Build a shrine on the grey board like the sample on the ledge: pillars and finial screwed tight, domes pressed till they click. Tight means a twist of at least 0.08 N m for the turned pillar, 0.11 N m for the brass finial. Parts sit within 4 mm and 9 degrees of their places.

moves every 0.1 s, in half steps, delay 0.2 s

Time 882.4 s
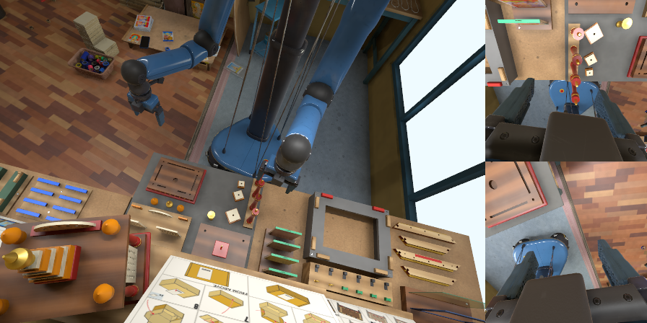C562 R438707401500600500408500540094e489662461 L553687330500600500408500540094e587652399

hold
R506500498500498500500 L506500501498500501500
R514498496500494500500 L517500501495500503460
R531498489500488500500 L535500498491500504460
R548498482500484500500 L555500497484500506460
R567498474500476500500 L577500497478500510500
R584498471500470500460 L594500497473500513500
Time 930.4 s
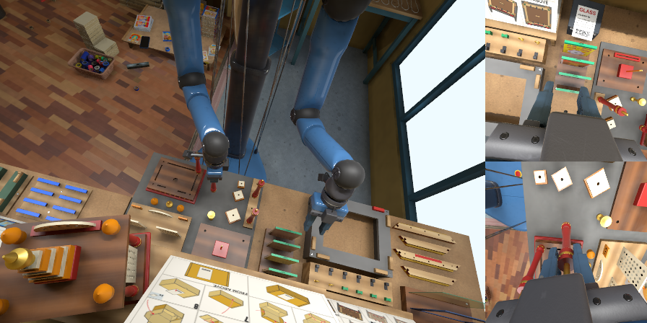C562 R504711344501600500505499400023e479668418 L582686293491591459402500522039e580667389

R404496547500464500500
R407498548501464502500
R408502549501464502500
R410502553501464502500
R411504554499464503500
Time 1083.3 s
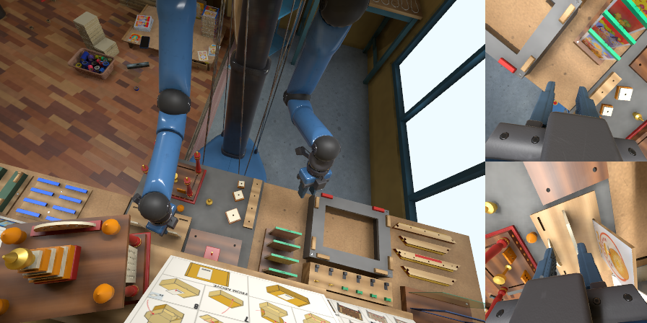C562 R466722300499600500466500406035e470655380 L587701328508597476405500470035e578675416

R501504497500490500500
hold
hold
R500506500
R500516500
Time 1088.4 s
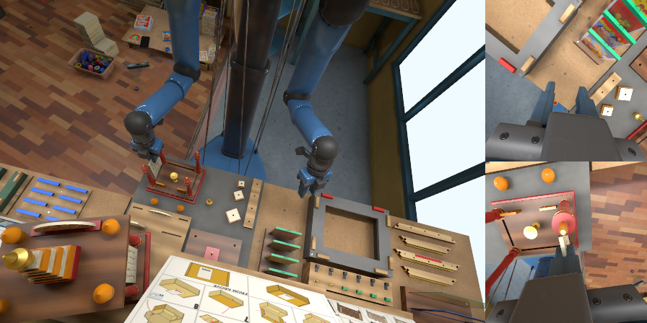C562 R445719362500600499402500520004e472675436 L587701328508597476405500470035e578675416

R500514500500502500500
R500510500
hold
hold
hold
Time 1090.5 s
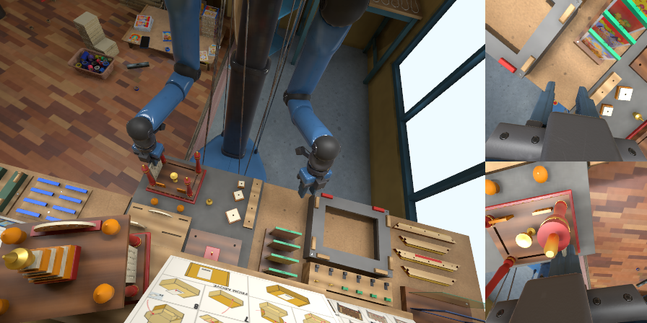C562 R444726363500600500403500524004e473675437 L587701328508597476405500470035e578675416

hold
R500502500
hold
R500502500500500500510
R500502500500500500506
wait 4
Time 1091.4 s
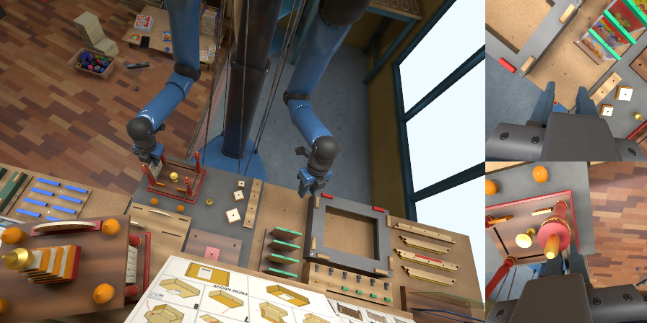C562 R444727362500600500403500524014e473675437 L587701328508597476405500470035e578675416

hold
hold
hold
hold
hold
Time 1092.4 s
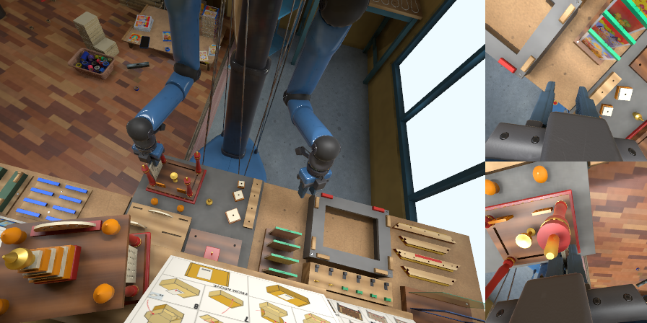C562 R444727362500600500403500524010e473675437 L587701328508597476405500470035e578675416

hold
hold
hold
hold
hold
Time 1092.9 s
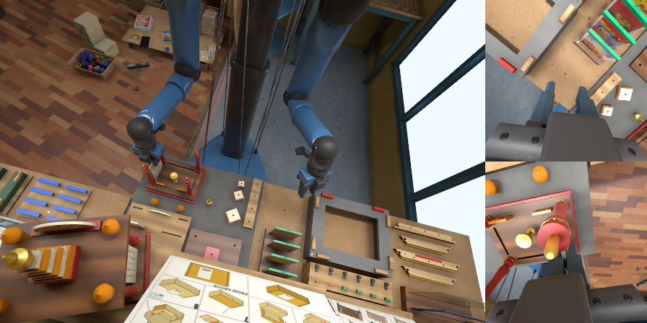C562 R444727362500600500403500524010e473675437 L587701328508597476405500470035e578675416

hold
hold
hold
hold
hold
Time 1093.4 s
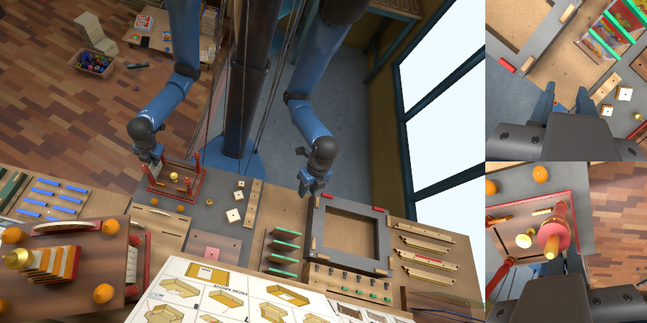C562 R444727362500600500403500524010e473675437 L587701328508597476405500470035e578675416

hold
hold
hold
hold
hold
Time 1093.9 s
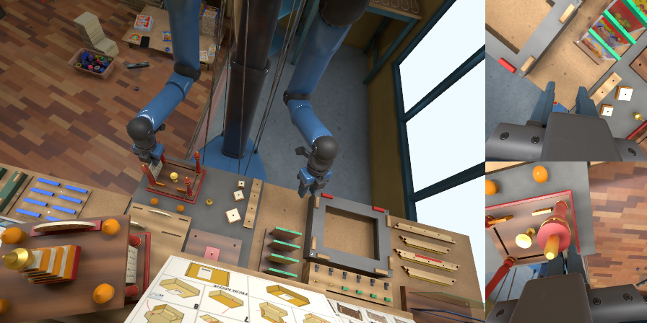C562 R444727362500600500403500524010e473675437 L587701328508597476405500470035e578675416

hold
R498500501
hold
R498498501
hold
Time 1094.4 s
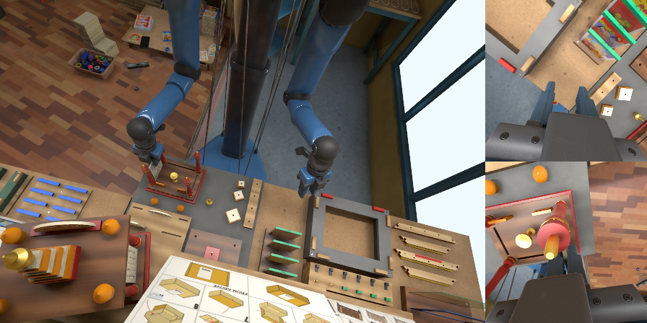C562 R444727362500600500403500524010e473675437 L587701328508597476405500470035e578675416

hold
R500500500
hold
hold
hold
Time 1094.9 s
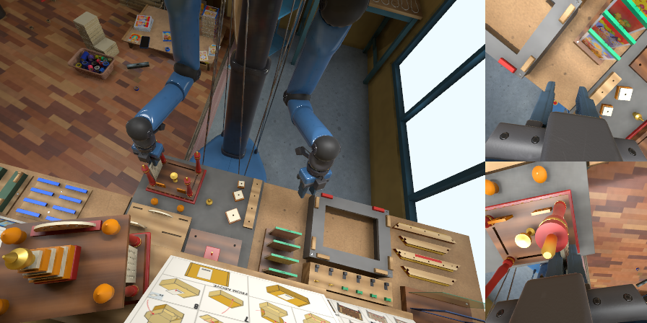C562 R444726363500600500403500524010e473675437 L587701328508597476405500470035e578675416

R500500500500500500510
hold
hold
hold
hold
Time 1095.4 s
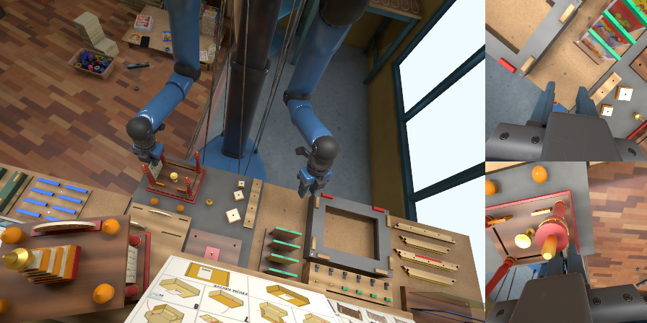C562 R444727363500600500403500524010e473675437 L587701328508597476405500470035e578675416

hold
R500498500
R500490500 L492500498501498502500
R500478500 L478502496502494503500
R500462500 L457504490504490507500
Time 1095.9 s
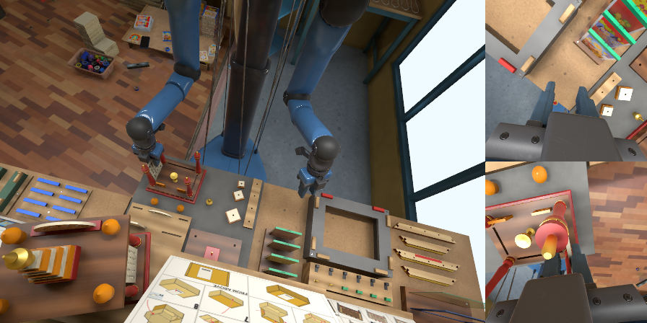C562 R444726363500600500403500524020e473675437 L586701328508597476405500470035e578675416

R497450499 L437506485509486511500
R488444496496504501500 L416508479513480516500
R477438491489508502515 L402508476512476518500
R463430484483514504500 L394504475513474520500
R448422480478518507500 L391500474512474521500
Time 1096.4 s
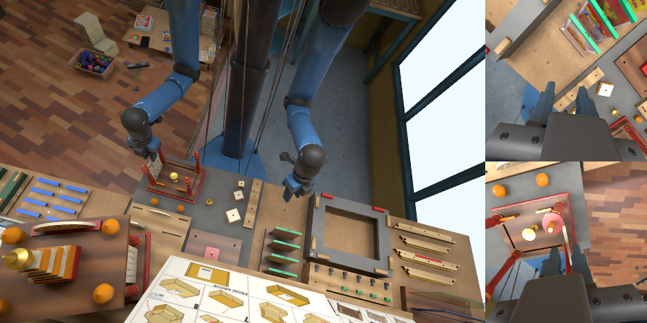C562 R442714362499600497404500526020e472675436 L570703324501599484410494456035e577675409

R438420479475520509500 L392496476512474521500
R436418480476522511500 L391492477513474523500
R435418478476522511500 L392484476514474522500
R435418478477522513500 L392476476514474522500
R433418480477522513500 L393468477514476522500
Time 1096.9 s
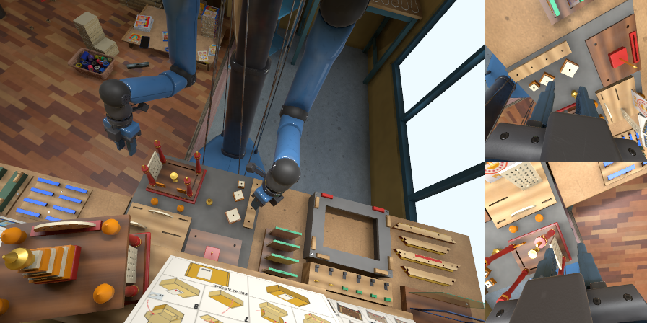C562 R427692357489597477410500543035e469674431 L540702317485599494426485434035e572672394

R435418481478522514500 L397460480516476521500
R437422482479520516500 L401450485516476521500
R441426484481518515500 L405444487517476522500
R452440489485516510500 L407438487519478521500
R463452491489514509500 L408432489519480521500
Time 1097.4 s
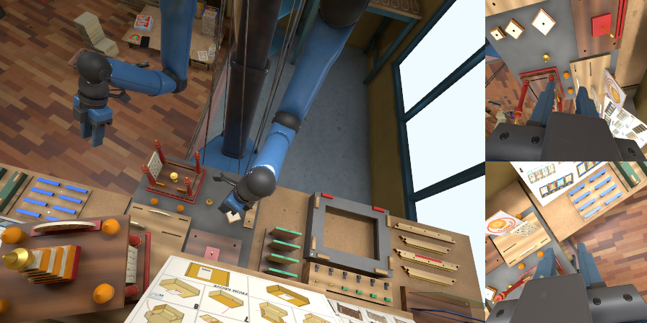C562 R409670351471588462420500561035e462673422 L511692312468595504446485417035e562666379

R474468493493510507500 L412428491519480521500
R485480496493506504500 L416426493518480519500
R493490500 L421428493518480519500
L425430495518482519500
L437442496514486517500
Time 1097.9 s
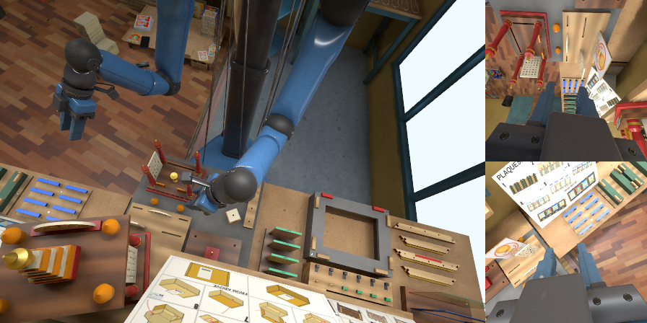C562 R401660349461582458427501568035e457671417 L487673310450585512466493406035e553658367

R500500500 L452454496509488513500
L467468498506492508500
L480480499504496507500
L490490499
hold
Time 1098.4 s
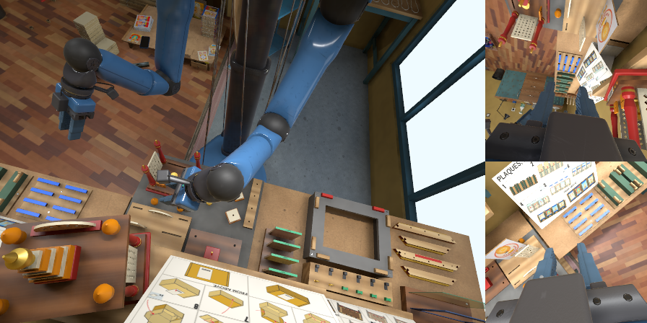C562 R401660349461582458427501568035e457671417 L473660309438577515477500403035e546651361

hold
hold
R500502500 L501502502
R500506500e500508500 L501506502e501508502
R501514502e500516500 L500514500e500518500
R501522502e500524500 L500524500e500526500
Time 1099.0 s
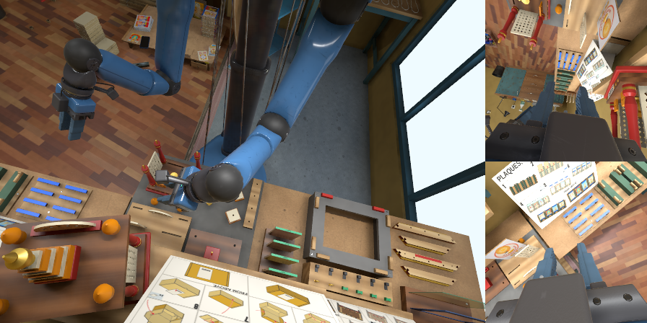C562 R401660349461582458427500568035e457671417 L472660309437576515478501403035e546651361

R500530500e500532500 L500532500e500532500
R500538500e500538500 L500538500e501540502
R500546500e502542503 L500544500e501544502
R500552500e506544506 L500550500e502546503
R500548500e503544505 L500550500e502546503
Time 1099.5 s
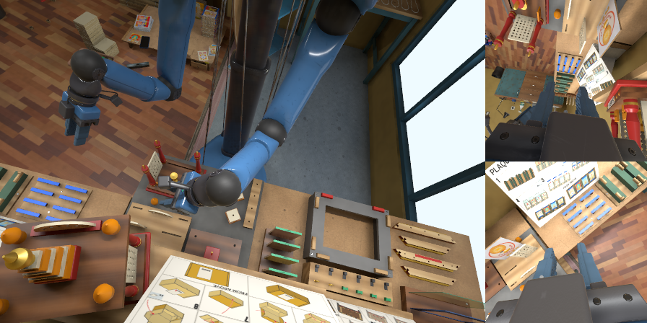C562 R401669350461582458427500568035e457678417 L472668309437576515478501403035e546658361

R500540500e500542500 L500542500e501544502
R500540500e500542500 L502540499e501542502
R500538500e500540500 L500538500e500542500
R500540500e500540500 L501540502e501542502
R500540500e501540502 L501540502e501542502
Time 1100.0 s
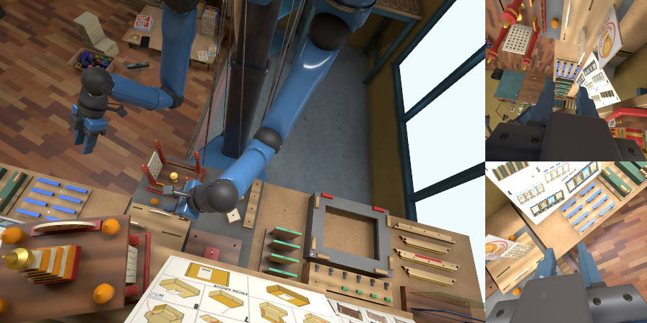C562 R401682349461582458427500568035e458690418 L472681309437576515478501403035e546670361

R501540502e500540500 L500540500e500540500
R501540502e500540500 L500540500e500542500
R500540500e499540498 L500538500e500542500
R500540500e500542500 L500540500e501542502
R500538500e500540500 L500540500e500542500
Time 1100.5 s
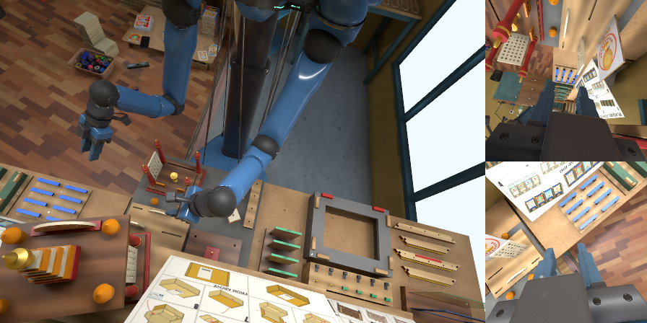C562 R401692350461582458427500568035e458702418 L472691309437576515478501403035e546682361

R500538500e499540498 L500538500e500540500
R500540500e500540500 L500540500e500542500
R500542500e501542502 L501542502e501542502
R500538500e500540500 L501540502e501542502
R501538502e500540500 L500538500e500540500
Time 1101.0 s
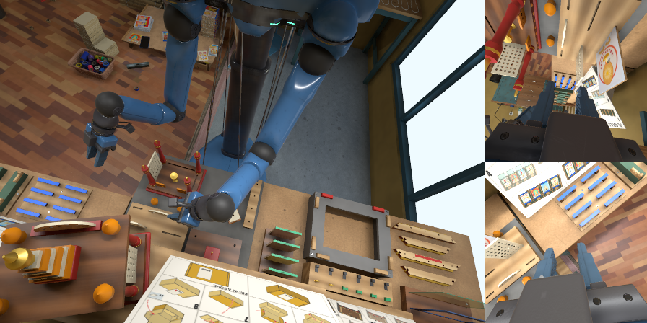C562 R401704349461582458427500568035e458713418 L472704309437577515478501403035e546693361

R501540502e500540500 L500538500e500540500
R500540500e500540500 L500538500e500542500
R500540500e500540500 L500540500e500542500
R500540500e500540500 L500540500e501542502
R500538500e500540500 L500540500e500542500
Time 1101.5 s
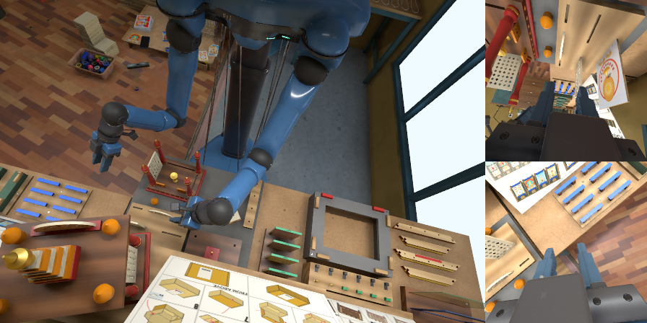C562 R401716349461582458427500568035e458724418 L472715309437576515478501403035e546704361

R500538500e499540498 L500538500e500542500
R500540500e500542500 L500540500e500542500
R500538500e499540498 L500538500e500542500
R501532502e497538495 L500532500e499540498
R501522502e494532492 L501522502e499532498
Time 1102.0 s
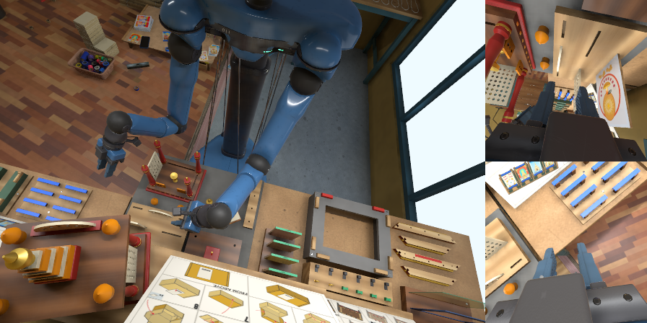C562 R401727349461582458427500568035e458736418 L472726309437576515478501403035e546716361

R500514500e497520495 L501514502e500522500
R500508500 L500506500
hold
hold
hold
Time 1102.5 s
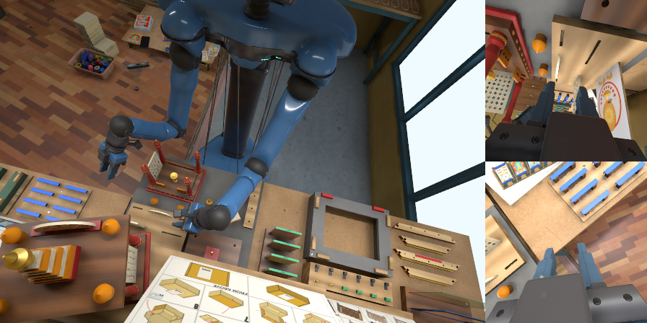C562 R401731349461582458427500568035e457742416 L472731309437576515478501403035e546722361

L499500491499500503500
L496500479501500509500
L491498458503500515500
L489496440504500521500
L484494426506500527500
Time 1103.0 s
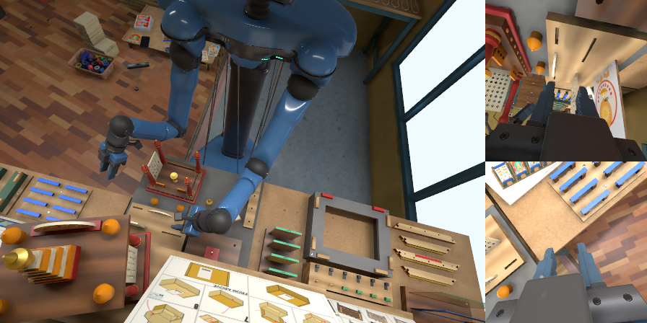C562 R401731350461582458427501568035e457742417 L471731305434574515477500403035e546722360

L483494420506498530500
L484494429505498526500
L482494445504500521500
L484494465501500516500
L489498481501498509500
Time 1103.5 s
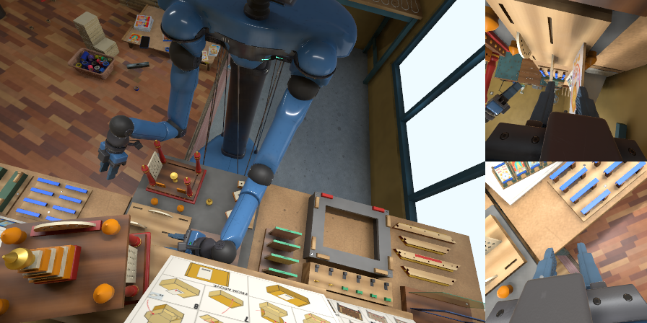C562 R401731349461582458427500568035e457742417 L467729286419555519477501403035e548711348

L494500492
hold
hold
hold
L492504503498500501500
L483508507
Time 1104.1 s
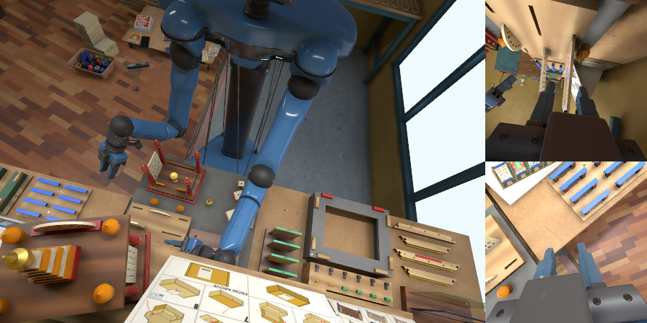C562 R401731349461582458427500568035e457742417 L465729282416550519478501402035e547705344

L472516509
L462520508
L461522509
L462520508
L471516507
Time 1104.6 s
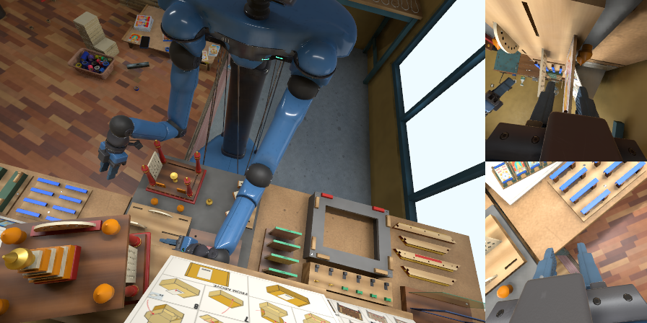C562 R401731349461582458427500568035e457742417 L459732284415550519478500402035e544704344

L483508504
L494504502
hold
L500500500
L500498500500500500465
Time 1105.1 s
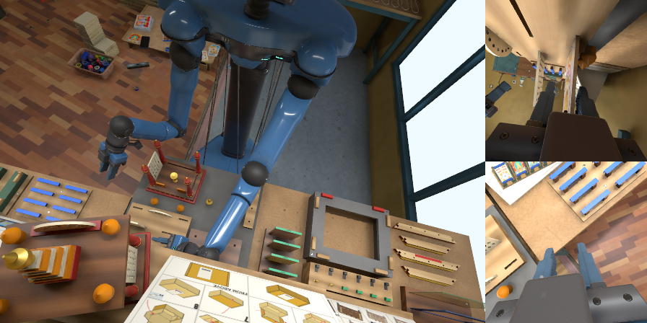C562 R401731349461582458427500568035e457742417 L452736285415550519478500402035e540701344

hold
hold
hold
hold
hold
hold
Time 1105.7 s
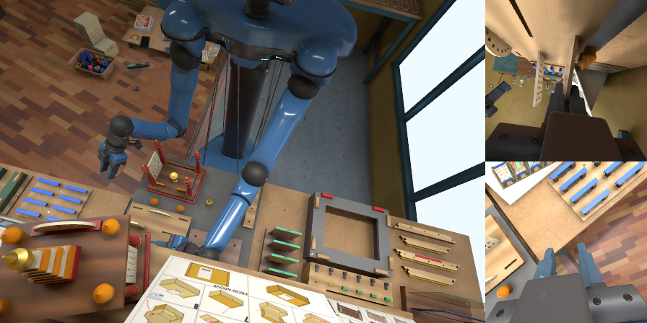C562 R401731349461582458427500568035e457742417 L452736285415550519478500402009e540701344

L500490500
L501480502
L501472502
L505472504
L520476508
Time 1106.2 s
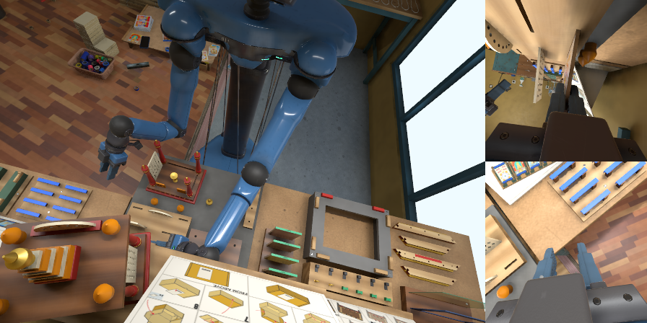C562 R401732349461582458427500568035e457742417 L452734285416550519478500402009e540701344

L537482516
L554484531502502499500
L562484543
L551484550502504499500
L529484558
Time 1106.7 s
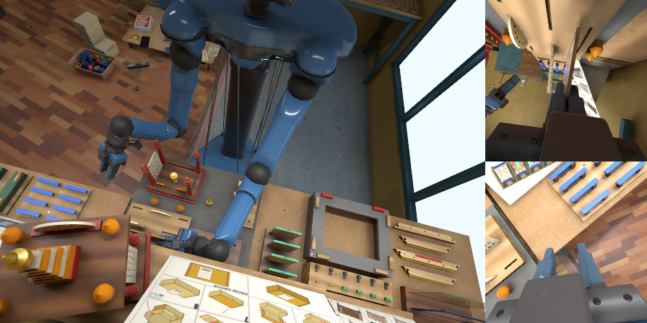C562 R401732349461582458427501568035e457742417 L462728290416551519478500402009e545710349

L501484562
L476484564
L464486558501500502500
L462488544499498503500
L470492530499498503500
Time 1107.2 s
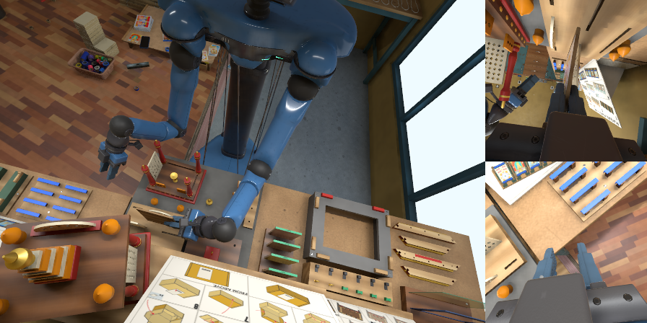C562 R401731349461582458427500568035e457742417 L464723306417551520477501403009e549722359

L482494517
L493496507
hold
hold
hold
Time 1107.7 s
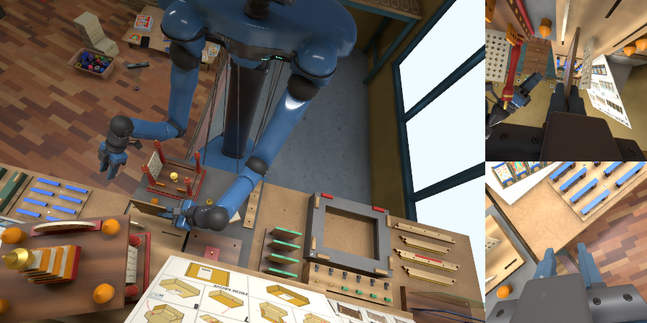C562 R401732349461582458427500568035e457742417 L458722312416550519478500403009e547724363

R500496500 L500498500
R500490500e499492498 L500492500e501494502
R500484500e500484500 L501482502e501486502
R501476502e501476502 L501474502e501476502
R501468502e501466502 L501466502e501468502
R501458502e500460500 L500458500e501460502
R500452500e498458497 L500452500e500458500
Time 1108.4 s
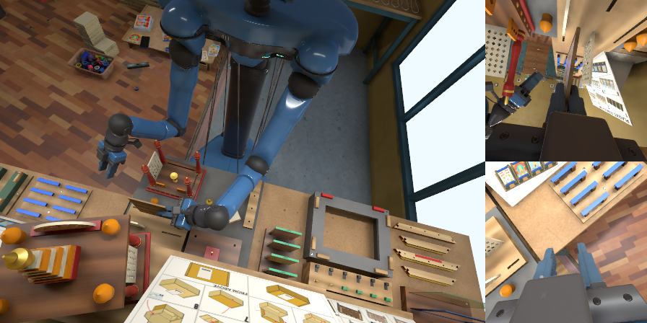C562 R401728349461582458427500568035e457739416 L458718312416550519478500403009e547721363

R500448500e496456493 L500450500e499458498
R500452500e497458495 L500452500e500458500
R500458500e500460500 L500458500e500460500
R500460500e500460500 L501460502e501462502
R500460500e500460500 L501458502e501462502
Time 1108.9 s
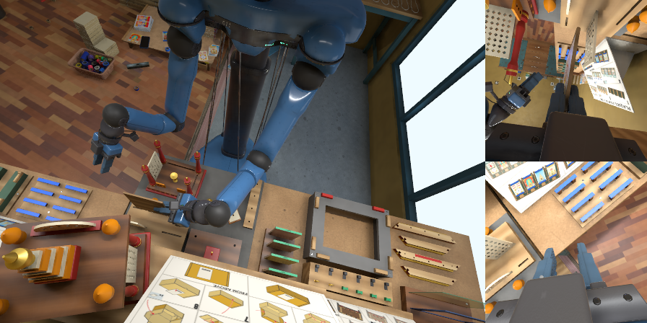C562 R401716349461582458427500568035e456728415 L458707312416550519478500403009e546710363

R501462502e501460502 L500460500e501462502
R501460502e500460500 L500458500e500460500
R500460500e500460500 L500460500e501462502
R500458500e499460498 L500458500e501460502
R500460500e500460500 L500460500e501462502
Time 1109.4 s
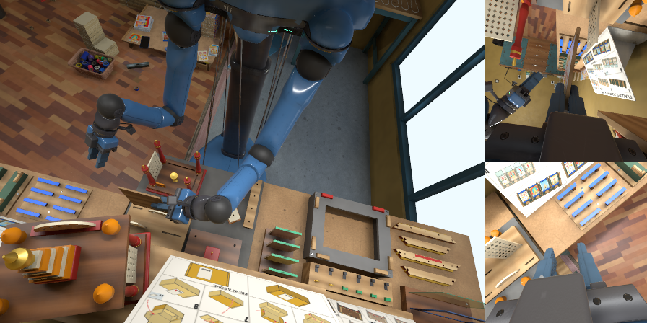C562 R401704350461582458427500568035e456717416 L458695312416550519478500403009e546698363

R500460500e501460502 L500460500e501462502
R501458502e500460500 L501458502e501460502
R501458502e500460500 L501458502e501462502
R500460500e501460502 L500460500e501462502
R500460500e500460500 L500460500e501460502
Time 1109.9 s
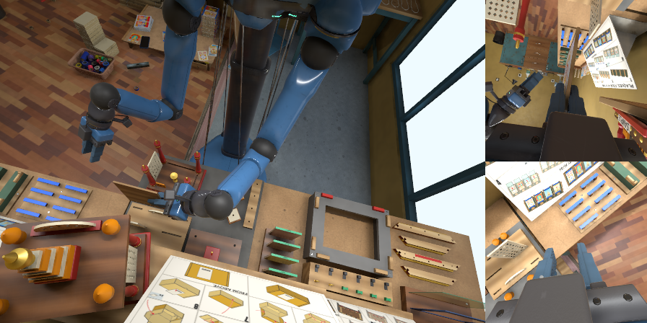C562 R401693349461582458427500568035e456705415 L458684312416550519478500403009e546687363

R500462500e501460502 L500460500e501462502
R500460500e500460500 L500460500e501462502
R501458502e500460500 L500458500e501462502
R501458502e500460500 L501458502e501462502
R500462500e501460502 L501460502e501462502
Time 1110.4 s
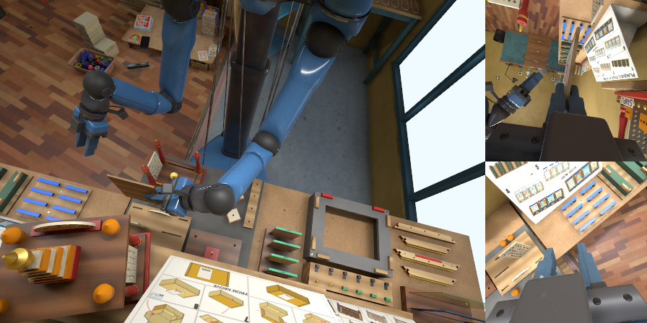C562 R401682349461582458427500568035e456694415 L458673312416550519478500403009e546676363

R500460500e501460502 L500460500e501460502
R500460500e501460502 L500460500e501460502
R500460500e500460500 L500458500e501460502
R501460502e500460500 L501458502e501462502
R501460502e500460500 L501458502e501462502
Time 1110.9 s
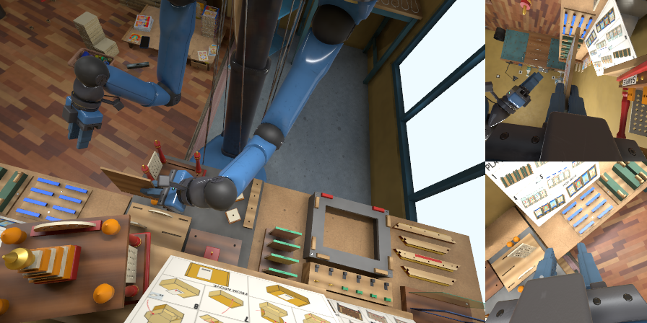C562 R401671349461582458427500568035e456683416 L458661312416550519478500403009e546665363

R500464500e502462503 L500464500e501462502
R500472500e506464508 L500472500e503464505
R500480500e504474507 L500482500e503476505
R501490502e502488503 L500490500e501490502
hold
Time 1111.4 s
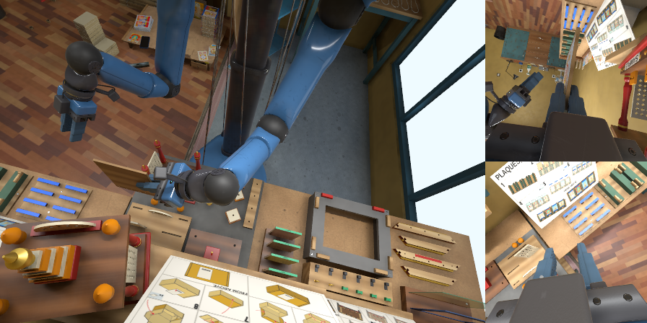C562 R401661349461582458427500568035e457672416 L458652312416550519478500403009e547654363

hold
hold
hold
L501498502
L502500503500502500500
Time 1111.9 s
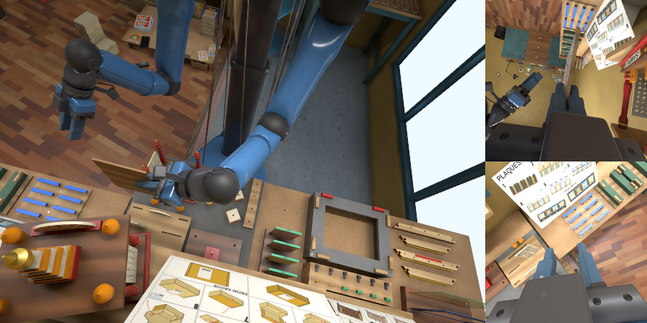C562 R401660349461582458427500568035e457671417 L458651312416550519478500403009e547653363

L504506502498506497500
R500498500 L506516501496514493500
L510526501492524488500
L514532503490530485500
L515536504488532486500
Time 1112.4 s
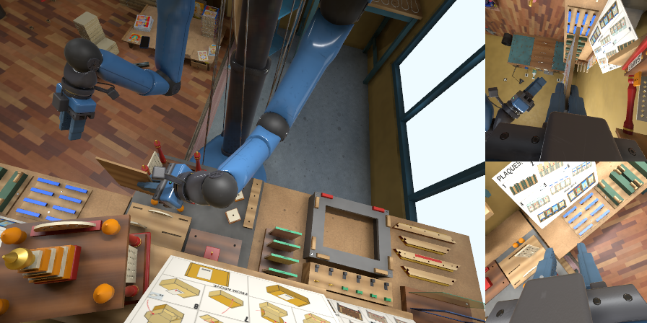C562 R401660350461582458427501568035e457671417 L459653313419554525470499405009e546652362

L515536504488532486500
L517534503487532487500
L517534503488532489500
L518536502488532489500
L518534502486532490500
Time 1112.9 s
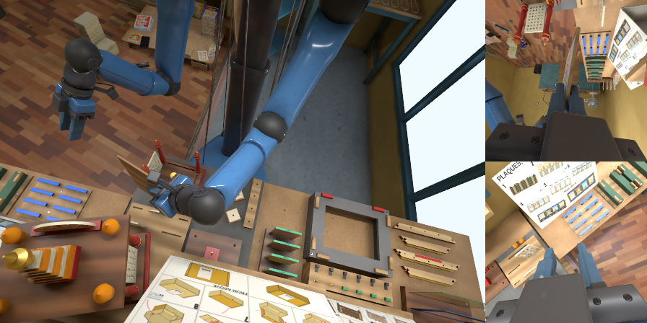C562 R401660349461582458427500568035e457671417 L463663313435566539445494417009e542645356

L518534502484532491500
L521536503486534493500
L520534501487534494500
L521534503487534494500
L521534503485534496500
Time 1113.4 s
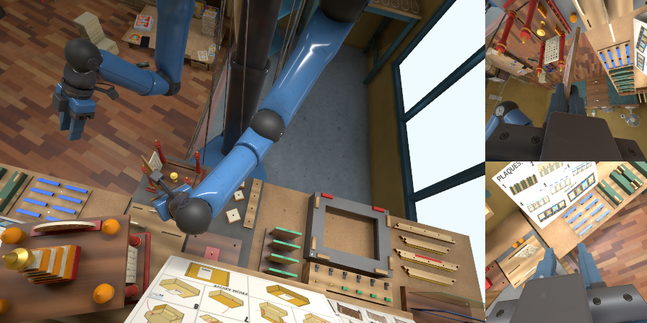C562 R401660349461582458427500568035e457671417 L469674314457577547419490442009e538639353

L521534503486534497500
L523534502487534499500
L523532502487534499500
L523530502490536499500
L523530502490536499500
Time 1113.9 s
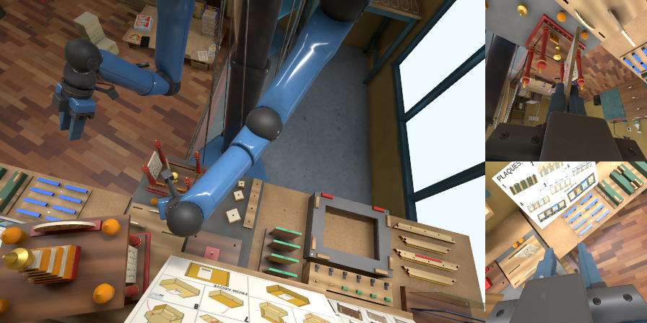C562 R401660349461582458427500568035e457671417 L475684314475584548405487473009e535635352

L524530503490536499500
L525532505493536500500
L524530503494536502500
L524528503494536502500
L527528504496536501500
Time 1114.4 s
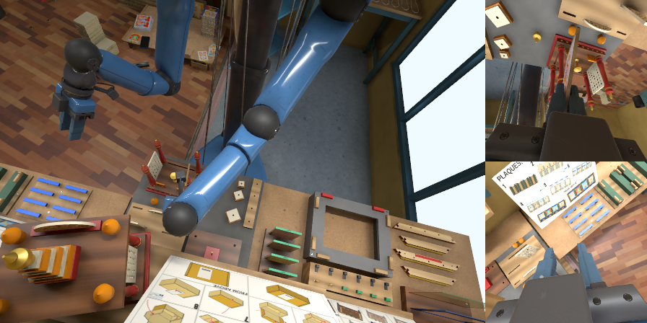C562 R401660349461582458427500568035e457671417 L481693315492588547401486509009e533634352

L527526504496536501500
L525524505496536501500
R504500499501496502500 L525524505497536499500
R509504496503492501500 L525524505499538498500
R519510489502484499500 L525522505499538498500
